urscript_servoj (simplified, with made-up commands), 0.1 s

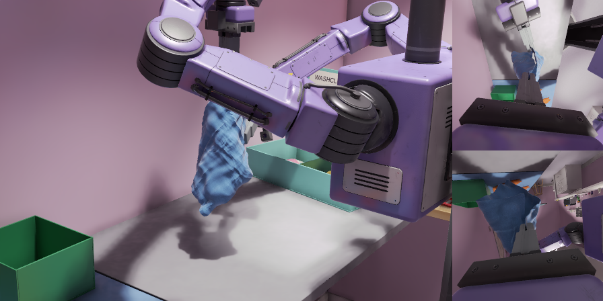R joints 116 29 52 105 33 -53 -97, 399 73 258, -36 88 -32, -92 -38 0, 2. L joints 115 38 103 103 -4 -146 -146, 405 118 410, 0 0 -100, -99 13 0, 2. Torso joints 757. Base. Camera -424 1126 625, 61 -74 -29, -77 -64 2
right: servoj([2.0289, 0.5006, 0.9078, 1.8263, 0.5821, -0.9296, -1.6989])
right: rq_move(250)
left: servoj([2.0003, 0.6672, 1.8050, 1.8036, -0.0723, -2.5444, -2.5503])
left: rq_move(250)
set_torso([0.757])
set_base([0.000, 0.000, 0.0000])

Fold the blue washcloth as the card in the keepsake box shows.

right: servoj([2.0408, 0.5075, 0.9004, 1.8338, 0.5773, -0.9228, -1.6943])
right: rq_move(255)
left: servoj([2.0408, 0.6767, 1.7544, 1.8080, -0.1023, -2.4798, -2.4224])
left: rq_move(255)
set_base([0.000, 0.000, -0.0004])
